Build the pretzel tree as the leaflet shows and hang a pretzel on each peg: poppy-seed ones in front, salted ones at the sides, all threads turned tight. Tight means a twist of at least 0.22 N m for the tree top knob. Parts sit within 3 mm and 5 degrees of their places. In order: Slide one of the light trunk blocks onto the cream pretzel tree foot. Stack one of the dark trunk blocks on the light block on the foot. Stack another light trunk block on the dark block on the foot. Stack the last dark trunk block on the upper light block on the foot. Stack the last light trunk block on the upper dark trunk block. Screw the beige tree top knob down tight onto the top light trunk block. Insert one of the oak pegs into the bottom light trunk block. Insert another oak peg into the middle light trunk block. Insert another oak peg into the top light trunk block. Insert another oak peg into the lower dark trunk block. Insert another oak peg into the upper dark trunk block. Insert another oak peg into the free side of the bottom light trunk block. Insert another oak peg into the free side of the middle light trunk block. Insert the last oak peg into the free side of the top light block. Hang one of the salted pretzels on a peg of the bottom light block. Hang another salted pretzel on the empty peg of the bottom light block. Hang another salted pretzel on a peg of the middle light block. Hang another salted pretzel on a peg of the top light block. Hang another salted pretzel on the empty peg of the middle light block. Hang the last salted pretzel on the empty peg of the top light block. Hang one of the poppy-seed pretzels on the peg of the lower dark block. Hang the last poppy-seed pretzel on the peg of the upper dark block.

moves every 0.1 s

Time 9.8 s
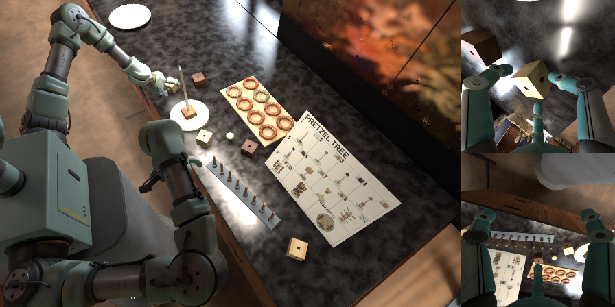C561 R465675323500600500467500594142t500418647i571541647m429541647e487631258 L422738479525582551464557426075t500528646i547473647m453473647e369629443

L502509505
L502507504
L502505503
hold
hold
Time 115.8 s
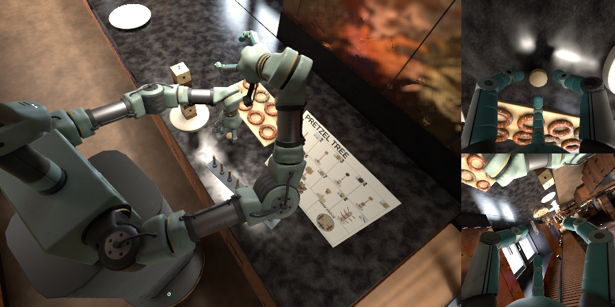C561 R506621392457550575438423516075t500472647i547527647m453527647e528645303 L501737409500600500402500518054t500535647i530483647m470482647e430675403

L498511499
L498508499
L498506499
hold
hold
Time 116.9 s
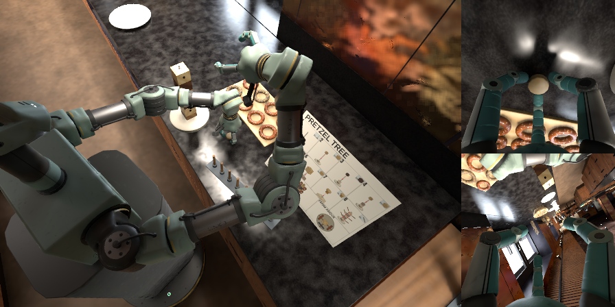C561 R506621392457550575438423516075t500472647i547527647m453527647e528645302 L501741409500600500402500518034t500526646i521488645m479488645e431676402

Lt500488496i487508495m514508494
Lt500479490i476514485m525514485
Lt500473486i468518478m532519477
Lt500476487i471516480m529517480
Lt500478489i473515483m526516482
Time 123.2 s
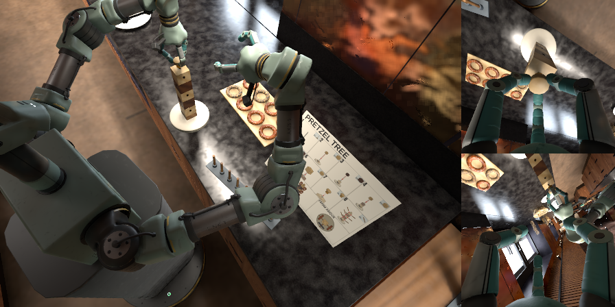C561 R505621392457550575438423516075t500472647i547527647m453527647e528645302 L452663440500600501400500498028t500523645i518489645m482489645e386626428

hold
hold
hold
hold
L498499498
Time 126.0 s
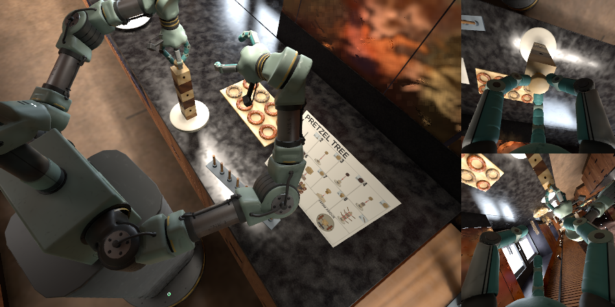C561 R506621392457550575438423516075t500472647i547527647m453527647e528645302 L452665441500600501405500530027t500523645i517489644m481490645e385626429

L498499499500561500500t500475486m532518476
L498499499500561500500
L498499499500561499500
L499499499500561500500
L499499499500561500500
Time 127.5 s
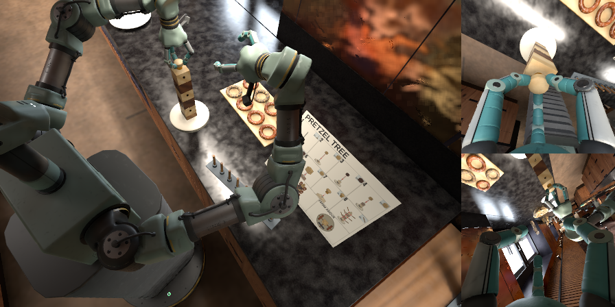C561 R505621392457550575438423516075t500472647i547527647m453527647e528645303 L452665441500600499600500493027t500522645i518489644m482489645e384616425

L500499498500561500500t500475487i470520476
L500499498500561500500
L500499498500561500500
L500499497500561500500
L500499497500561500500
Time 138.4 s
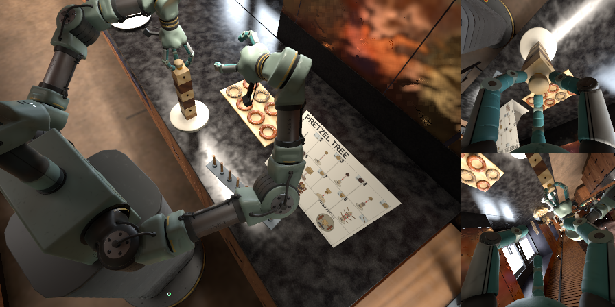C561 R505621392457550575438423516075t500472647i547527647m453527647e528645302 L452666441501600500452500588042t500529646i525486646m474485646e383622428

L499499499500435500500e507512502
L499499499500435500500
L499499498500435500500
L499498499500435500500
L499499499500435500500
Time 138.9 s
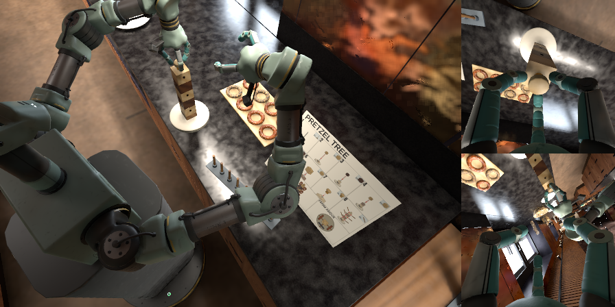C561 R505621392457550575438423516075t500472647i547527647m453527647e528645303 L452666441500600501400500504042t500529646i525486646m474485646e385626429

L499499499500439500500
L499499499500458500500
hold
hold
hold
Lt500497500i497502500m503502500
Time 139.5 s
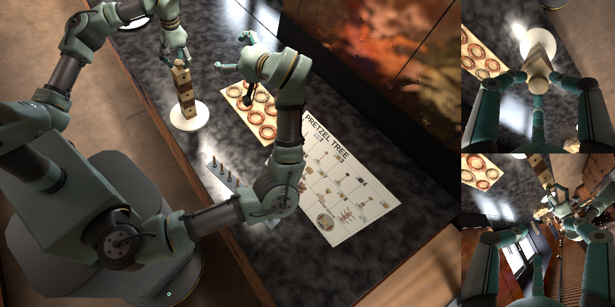C561 R505621392457550575438423516075t500472647i547527647m453527647e528645302 L452666441500600501409500458042t500529646i525486646m474485646e386628429

L499499498500501500500t500496500i496502500m504502500
L499499498500502500500t500496500i496502500m504502500
Lt500496500i496502500m504502500
L498499499500503500500t500498500i499501500m502501500
L498499499500508500500t500492497i490506495m511506495
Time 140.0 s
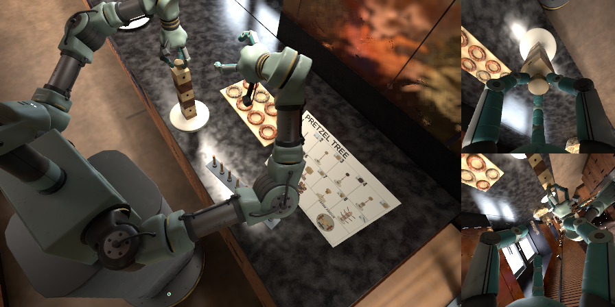C561 R505621392457550575438423516075t500472647i547527647m453527647e528645302 L452666441500600501408500461033t500524646i521488646m478488647e386628429

L499499499500527500500t500488495i484509492m517510492
L499499499500547500500t500487494i483510491m518510490
L499498499500560500500t500486493i482511490m520511489
L499498499500564499500t500485493i481511490m521510489
L499498499500565499500t500483492i479512488m523512487
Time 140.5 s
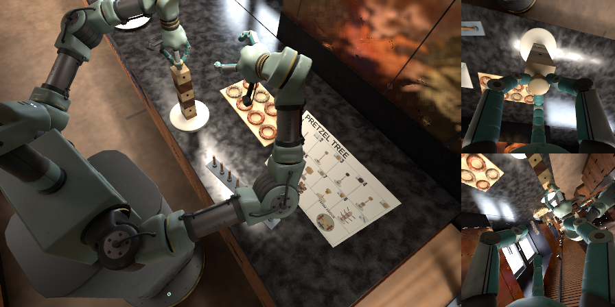C561 R505621392457550575438423516075t500472647i547527647m453527647e528645302 L452666441500600500407500537029t500523645i519489645m480489646e385625428

L499498499500566499500t500480490i476514485m526513484
L499498499501566500500t500478489i473515483m529515482
L499498499500565500500
L500498498500565500500i473516482
L500498498500565500500m528515482
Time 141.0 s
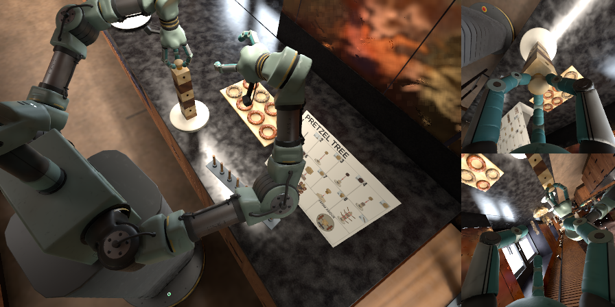C561 R505621392457550575438423516075t500472647i547527647m453527647e528645303 L452666441501600500485501599028t500522645i519490645m480489646e383622427

L499498498500566499500
L499498498500566499500
L499498498500566500500t500479489i473515483
L500498498500566500500
L500498498500565500500
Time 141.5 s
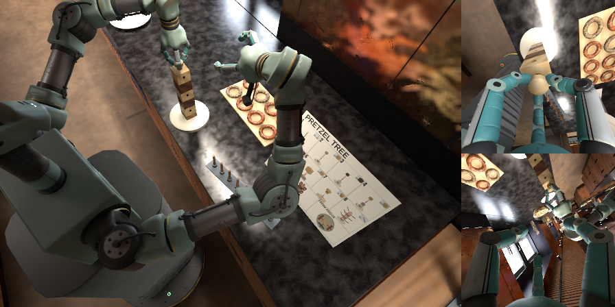C561 R505621392457550575438423516075t500472647i547527647m453527647e528645303 L452666441500600499578501563028t500522645i519489645m480489646e383618426

L500498498500565499500
L499498498500565499500
L499498498500566500500
L499498498500566500500
L499498498500566500500
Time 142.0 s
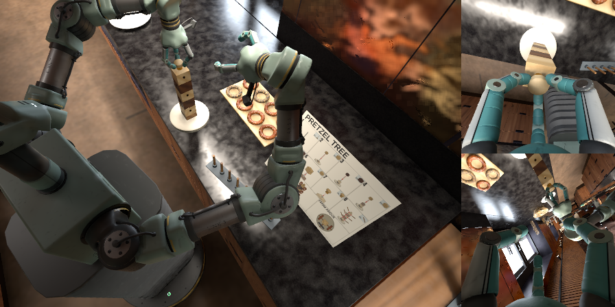C561 R505621392457550575438423516075t500472647i547527647m453527647e528645302 L452666441499600499594500465028t500522645i519489645m480489646e384616424

L499498498500565499500
L499498498500565500500
L499498498500565500500
L499498498500566500500
L499499498500566500500
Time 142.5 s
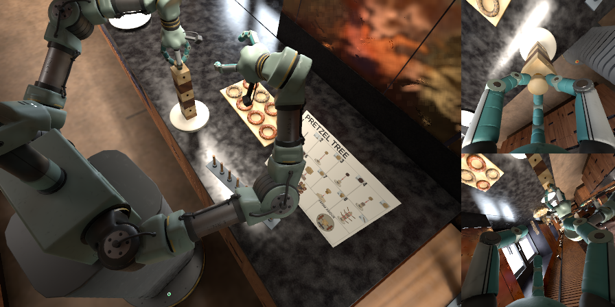C561 R505621392457550575438423516075t500472647i547527647m453527647e528645302 L452666441499600500518500402028t500522645i519489645m480489646e384614423

L499499498500562500500
L499498498500543500500
hold
Lt500484493i479513488m523511488
Lt500486494i482512490m521510489
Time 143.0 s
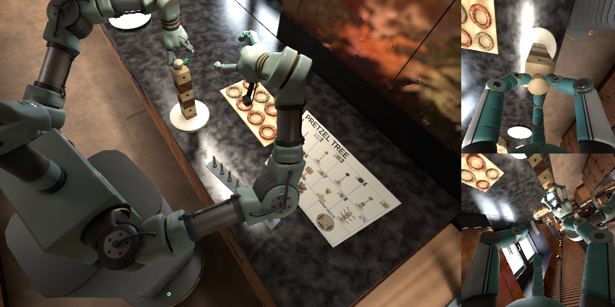C561 R505621392457550575438423516075t500472647i547527647m453527647e528645302 L452666441499600501470500405029t500522645i519489645m480489646e384613423

hold
Lm521510489
hold
Lt500493497i490506495m511505495
L499499498500499500500t500499500i499500500m500501500
L499499498500496500500t500501500i501499500m499499500
L499499498500493500500t500503500i502499500m498499500
L499499499500480500500t500503500i503499500m498499500
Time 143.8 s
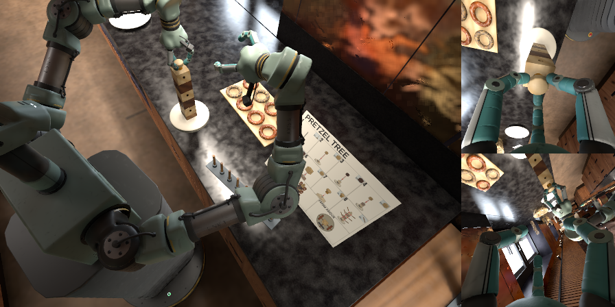C561 R505621392457550575438423516075t500472647i547527647m453527647e528645302 L452666441499600501475500403034t500525646i521488646m478487646e384613423

L499499499500461500500e505507503
L498499499500444500500
L498499499500437500500t500501500i502499500m499499500
L498499499500435500500t500501500m498499500
L499499499500435500500t500502500i502499500
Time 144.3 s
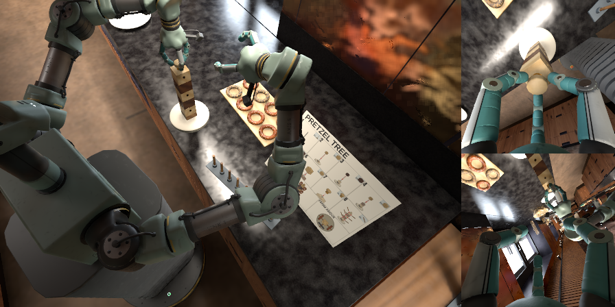C561 R505621392457550575438423516075t500472647i547527647m453527647e528645302 L452666440499600499552500415039t500527646i524487646m476486646e384615424

L499499499500435500500i501499500
L499499499500435500500t500502501
L498499499500435500500
L498499499501435500500
L498499499500435500500i501499501
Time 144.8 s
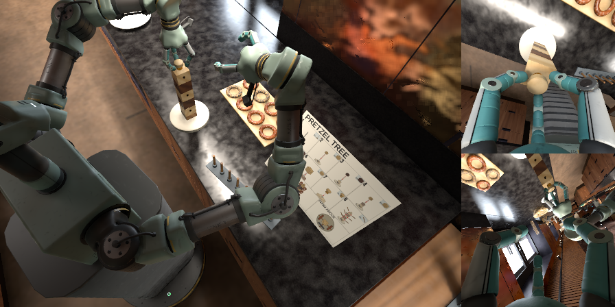C561 R506621392457550575438423516075t500472647i547527647m453527647e528645302 L452666441500600499600500501042t500530647i525486646m475486646e384617425

L499499499500435500500
L499499499500435500500
L499499498500435500500
L499499499500435500500
L499499499500435500500e505510503
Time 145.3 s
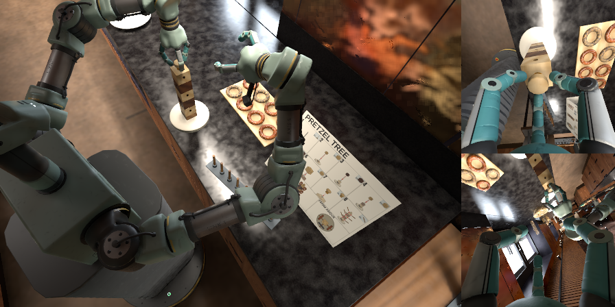C561 R505621392457550575438423516075t500472647i547527647m453527647e528645302 L452666441501600499551500586043t500530647i526485647m475486646e383619426

L498499499500435500500
L499499499500435500500
L499499499500435500500
L499499499500435500500
L499498498500435500500
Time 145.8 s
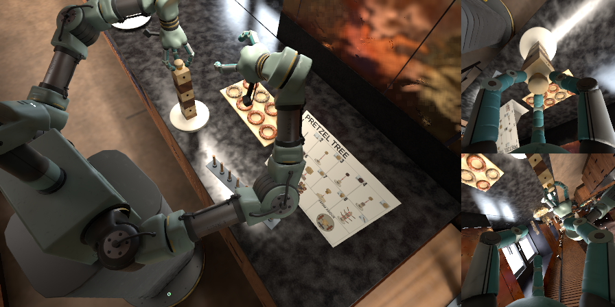C561 R505621392457550575438423516075t500472647i547527647m453527647e528645302 L452666441501600500452500588043t500530647i526485647m475486646e383623428

L499499498500435500500
L499499498500436500500
L499499499500436500500
L499499499500435500500e509512502
L498499499500435500500
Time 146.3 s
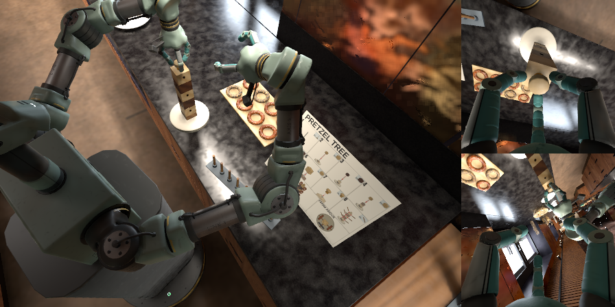C561 R505621392457550575438423516075t500472647i547527647m453527647e528645302 L452666441500600501400500505043t500530647i526485647m475486646e385626429

L498499499500447500500
L499499499500469500500
hold
hold
hold
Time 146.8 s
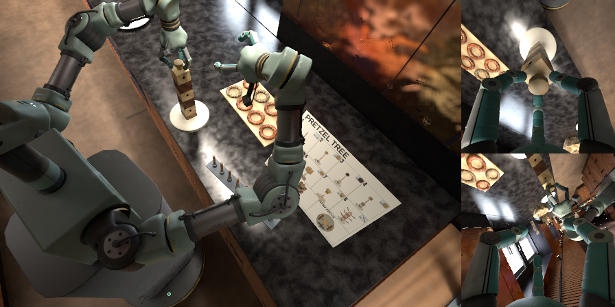C561 R505621392457550575438423516075t500472647i547527647m453527647e528645302 L452666441500600501409500458043t500530647i526485647m475486646e386628429

L498499499500501500500t500495500i496503500m503502500
L498499499500502500500t500494500i495503500m504502500
Lt500494500i495503500m504502500
L499498499500502500500t500496500i495502500m504502500
L499498499500503500500t500495498i494503497m505503498
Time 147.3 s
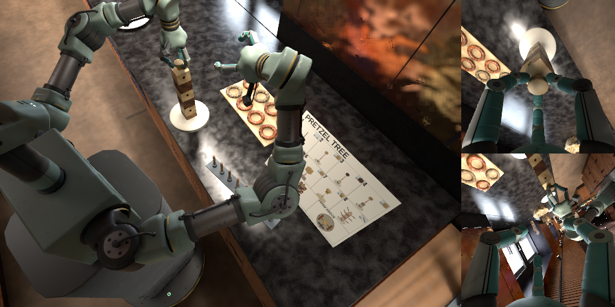C561 R505621392457550575438423516075t500472647i547527647m453527647e528645302 L452666441499600501408500460033t500524647i521488647m478488647e385628429

L499499499500508500500t500489495i486508493m513508494
L499499499500526500500t500487494i484509492m516509492
L499498499500547500500t500488495i486508493m515508493
L499498499500561499500i487509493
L499498499500565499500t500487494i486509492m516508492
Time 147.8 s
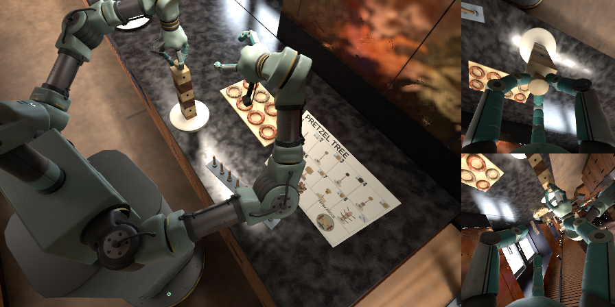C561 R505621392457550575438423516075t500472647i547527647m453527647e528645302 L452666441500600501402500518030t500523646i519489646m479489646e385626429

L499498499500565500500t500486493i484510491m518509491
L500498499500565500500t500485493i482511490m519510490
L500498499500565500500t500484492i481511489m520511489
L500498498500566500500t500483492i480512488m521512488
L500498498500566500500i479512488
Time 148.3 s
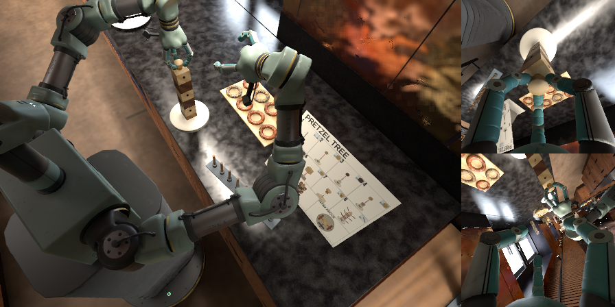C561 R505621392457550575438423516075t500472647i547527647m453527647e528645302 L452667441501600500465500594029t500522646i519489646m480489646e383622428

L500498498500566500500
L500498498500565499500t500482492m522512488
L500498498500565499500
L500498498500565500500
L500498497500566500500
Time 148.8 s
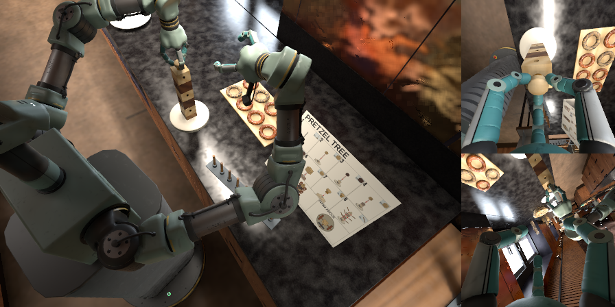C561 R505621392457550575438423516075t500472647i547527647m453527647e528645302 L452667441500600499563500578029t500522646i519489646m480488646e383619426

L499498497500566500500
L499498497500566500500
L499498497500565500500
L499498497500565500500
L499498497500565500500
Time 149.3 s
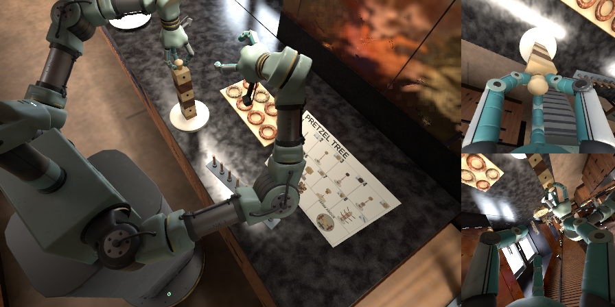C561 R505621392457550575438423516075t500472647i547527647m453527647e528645302 L452667441500600499599500485029t500522646i519489646m480488646e384616425

L499498497500566500500
L499498498500566500500t500483492m520513488
L499498498500566500500
L498498498500565500500
L498498498500565500500
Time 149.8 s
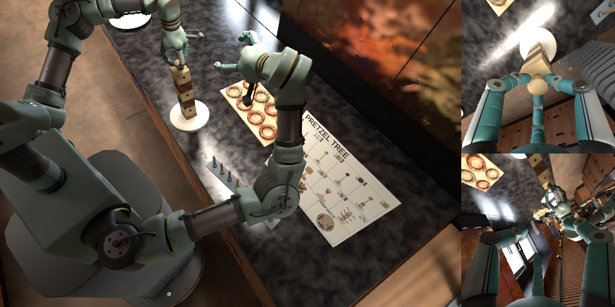C561 R506621392457550575438423516075t500472647i547527647m453527647e528645302 L452667441499600500538500407029t500522646i519489646m480489646e384614424

L498498498500565500500
L498498498500562500500
L498498498500543500500
hold
L499498499500505500500
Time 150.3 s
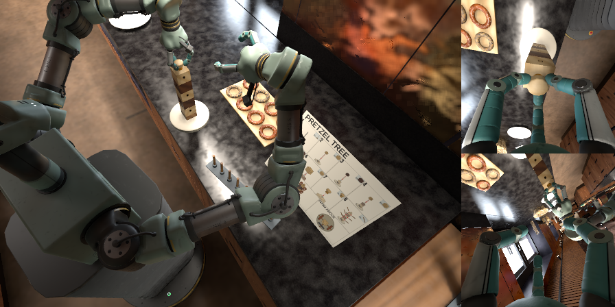C561 R506621392457550575438423516075t500472647i547527647m453527647e528645302 L452667441499600501470500405029t500522646i519489646m480489646e383613423

hold
hold
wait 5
L499497499500499500500t500491496i490507495m511506495
L499497499500498500500t500499500i499500500m501500500
L499497499500495500500t500501500i501499500m499499500
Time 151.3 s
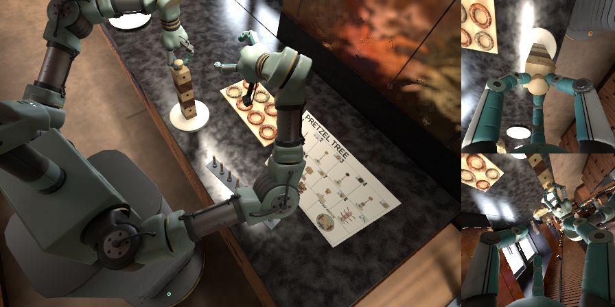C561 R505621392457550575438423516075t500472647i547527647m453527647e528645302 L452666441499600500472500404032t500524647i520489646m478488646e384613423

L498498498500489500500t500502500i502498500m498499500
L498499499500471500500t500503499i503498499m497499499
L498499499500452500500t500503500m497499500e505508502
L499499499500439500500t500502500i502499500m498499500
L499499499500435500500t500502500i502499500
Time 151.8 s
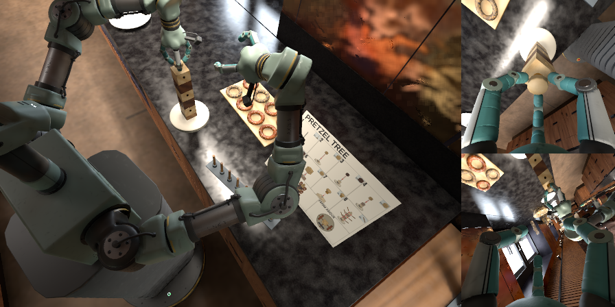C561 R505621392457550575438423516075t500472647i547527647m453527647e528645302 L452666441499600500533500406039t500527646i523487646m475486646e384614424

L499499499500435500500i502499501
L499499499500435500500t500502501i502499501m499499501
L498499499500435500500
L498499499500435500500t500501500
L498499498500435500500
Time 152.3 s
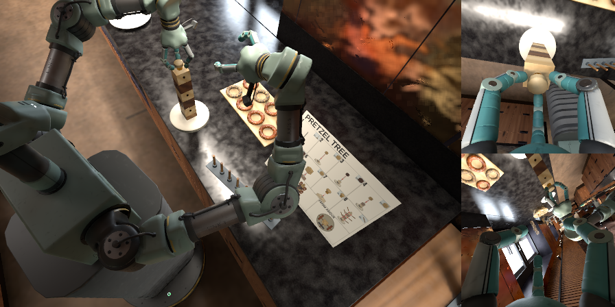C561 R505621392457550575438423516075t500472647i547527647m453527647e528645303 L452666441500600499598500480043t500529647i525486647m474485647e384616425

L499499499500435500500
L499499499500435500500
L499499499500435500500
L498499498500435500500
L499499498500435500500
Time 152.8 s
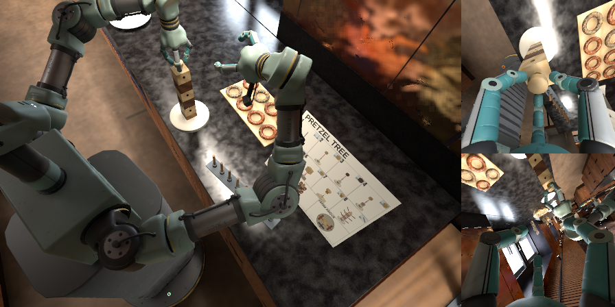C561 R506621392457550575438423516075t500472647i547527647m453527647e528645302 L452666441501600499568500574043t500529646i525486647m474485647e383618426

L499499499500435500500e505510504
L499499499500435500500
L498499499500435500500
L498499499500435500500
L499499499500435500500
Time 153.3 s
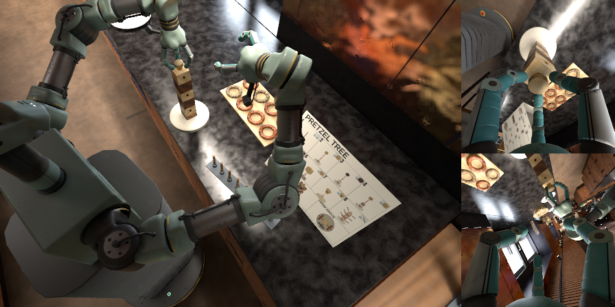C561 R505621392457550575438423516075t500472647i547527647m453527647e528645302 L452666441501600500472500596043t500529646i525486647m474485647e383622427

L499499498500435500500
L499499498500435500500
L499499499500435500500
L499499499500435500500
L499499499500435500500
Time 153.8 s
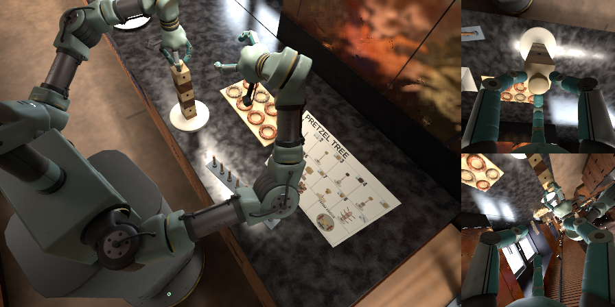C561 R505621392457550575438423516075t500472647i547527647m453527647e528645302 L452666441501600501403500525043t500529646i525486647m474485647e384625428

L499499499500436500500
L499499499500439500500
L499498498500458500500
hold
L499499499500495500500
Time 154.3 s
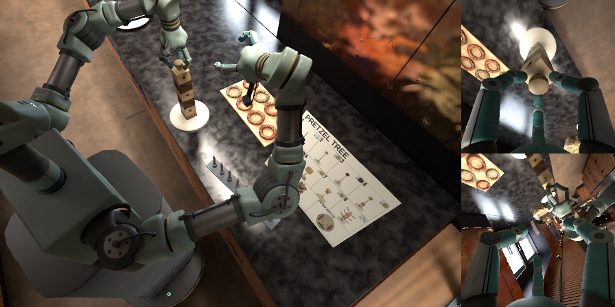C561 R506621392457550575438423516075t500472647i547527647m453527647e528645302 L452666441499600501409500458043t500529646i525486647m474485647e385627429

hold
hold
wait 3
L498500499
hold
hold
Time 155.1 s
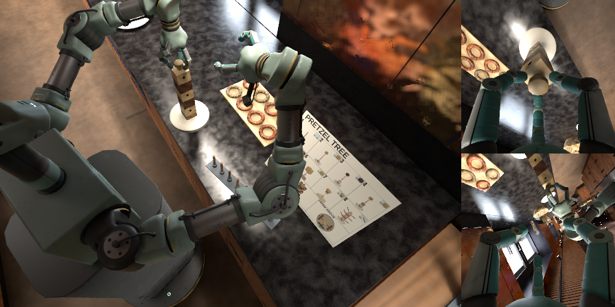C561 R505621392457550575438423516075t500472647i547527647m453527647e528645302 L452667441499600501409500458043t500529646i525486647m474485647e385627429

hold
L499498499500501500500t500497500i496502500m504502500
Lt500496500m505503500
L499499498500502500500t500496500i495502500m505503500
L499499498t500496500i496502500m505502500
L499499499500503499500t500496501i497502500m501500500
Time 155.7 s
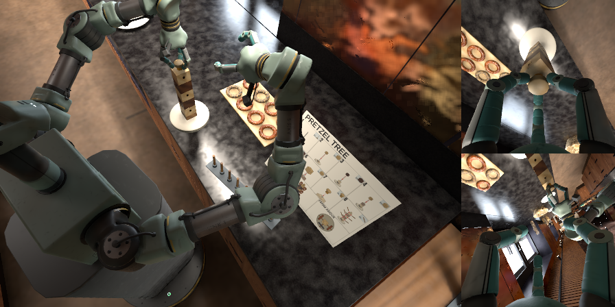C561 R505621392457550575438423516075t500472647i547527647m453527647e528645302 L452666441499600501408500460033t500525646i520488647m478488647e385627429

L499499499500508499500t500495498i493505496m509505496
L499499499500526500500t500489495i485509492m517509491
L499499499500546500500t500488494i484509492m518510491e503498498
L499499499500559500500t500490495i486508493m516508492
L499499499500563500500t500489495i486508493m517508492
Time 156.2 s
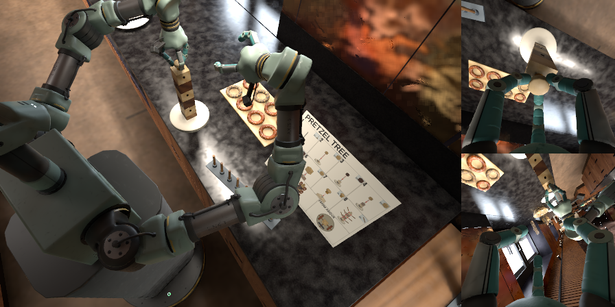C561 R505621392457550575438423516075t500472647i547527647m453527647e528645302 L452667441500600501401500517030t500524646i519489646m479489646e385626429

L499498499500564500500t500487495i484509492m519509491
L499498499500564500500t500484492i479512488m523512487
L499498499500564500500t500481491i476513486m526514485
L499498499500564500500t500480490i475513484m526514484
L499499499500564499500t500482492i477512487m524513487
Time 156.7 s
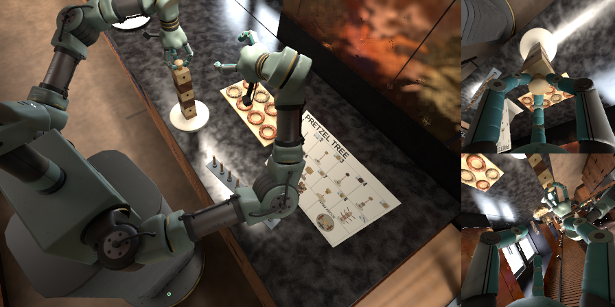C561 R505621392457550575438423516075t500472647i547527647m453527647e528645303 L452667441500600500462500593029t500523645i519490646m480489646e384622427

L500498499500564499500t500480490i475513484m526514484
L500498499500564500500
L500498499500564500500
L500498498500564500500
L500498498500564499500i475514484m527515483
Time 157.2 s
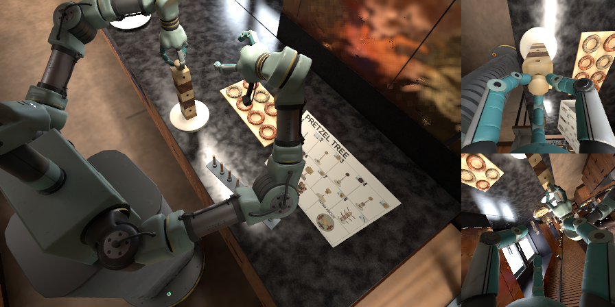C561 R505621392457550575438423516075t500472647i547527647m453527647e528645303 L452667441500600499558501581029t500523645i519489646m480489646e383619426

L500498498501564499500
L500498498500564500500
L500498497500564500500
L500499497500564500500
L500499497500564499500
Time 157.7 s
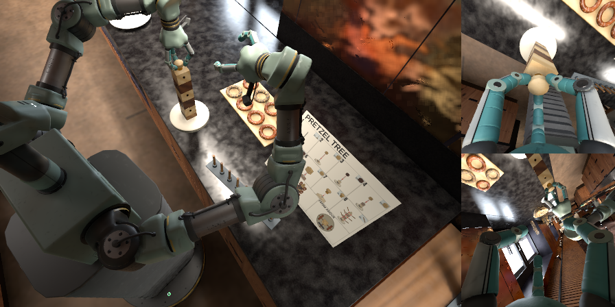C561 R505621392457550575438423516075t500472647i547527647m453527647e528645303 L452667441500600499600500494028t500523645i519489646m480489646e384617425

L500498497500564499500
L500498497500564500500t500480490i474514484
L499499497500564500500
L499499497500565500500
L499499497500562500500t500482492i477513487m525513486
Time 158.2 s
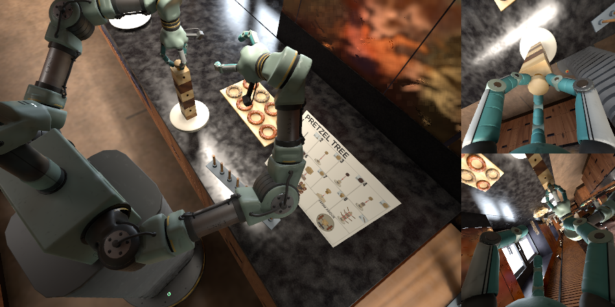C561 R506621392457550575438423516075t500472647i547527647m453527647e528645302 L452667441499600500547500412028t500522645i518489646m480489646e384614424

L499498497500551500500t500486494i481511490m521511489
L499498497500539500500t500484492i478513487m524513486
L499499498500531500500t500481491i476514485m527514484
L499499498499529500500i475515484m528514483
L498499498499528500500
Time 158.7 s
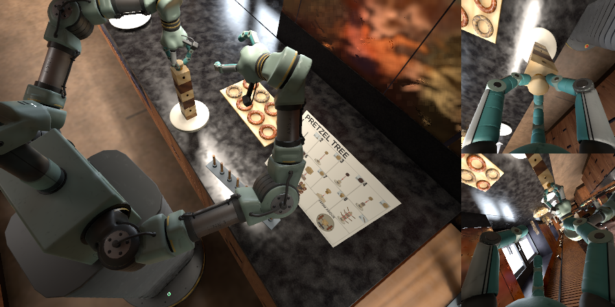C561 R505621392457550575438423516075t500472647i547527647m453527647e528645302 L452667441499600500490500401029t500522645i518489646m480489646e384613423

L498498498500526500500m527514484
L498498498500518500500
hold
Li476515485m527513484
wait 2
L498499498500499500500t500490496i488508494m515507494
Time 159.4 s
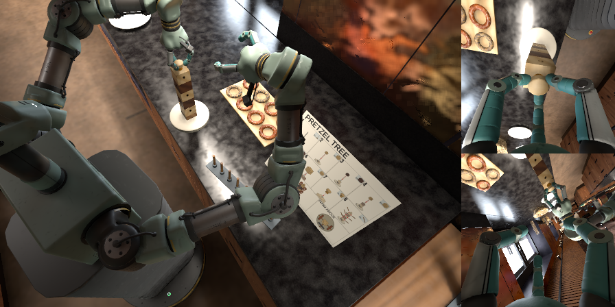C561 R506621392457550575438423516075t500472647i547527647m453527647e528645302 L452667441499600500470500405029t500522645i518488646m479489646e384613423

L498499498500498500500t500501500i499500500m501500500
L498499498500495500500t500502500i501499500m499500500
L498499498500489500500t500503500i502499500m498499500
L499499499500473500500t500503500i502499500m497499500
L499499499500457500500t500502500
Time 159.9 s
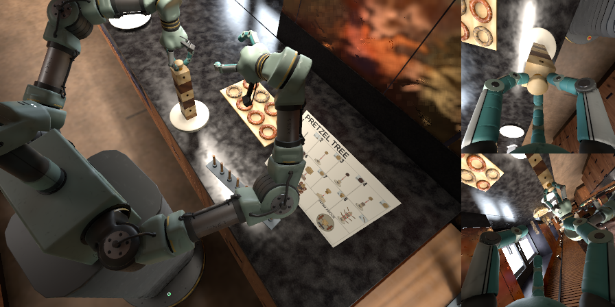C561 R505621392457550575438423516075t500472647i547527647m453527647e528645302 L452667440499600500485500401036t500526646i521487646m477487647e384613423

L499499500500446500500i501499499m499500499
L499499499500443500500i502499499m499499499
L499499499500442500500i502499500m499499500e504508503
L499499499500442500500t500502501i503499501
L498499499500442500500
